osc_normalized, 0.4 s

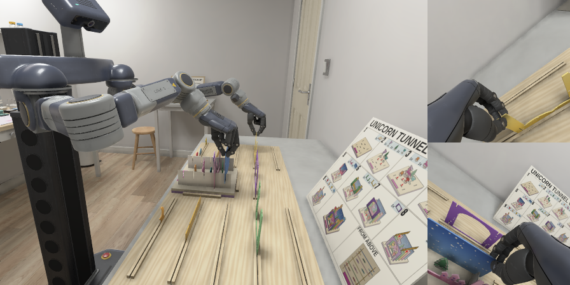R 547 -77 944, 10 5 -99, 99 -1 10, 0, tips 15 39 123, 23 52 125, 6 52 125, -10 43 56, -22 42 51. L 651 321 906, 6 0 -100, -100 1 -6, 0, tips 15 -40 124, 23 -53 125, 6 -52 125, -9 -40 61, -21 -40 55. Base. Camera 605 -808 1197, -13 95 -29, 99 14 1

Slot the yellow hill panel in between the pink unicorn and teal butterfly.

[0.003, -0.003, -0.079, 0.000, 0.000, 0.000, 1.00, 0.000, 0.000, 0.000, 0.000, 0.000, 0.000, 0.000, 0.000, 0.000, 0.000, 0.000, 0.000, 0.000, 0.000, 0.000, 0.000, 0.000, 0.000, 0.000, 0.000, 0.000, 1.00, 0.000, 0.000, 0.000, 0.000, 0.000, 0.000, 0.000, 0.000, 0.000, -0.006, -0.005, -0.025, -0.001, -0.008, -0.012, 0.000, 0.000, 0.000]
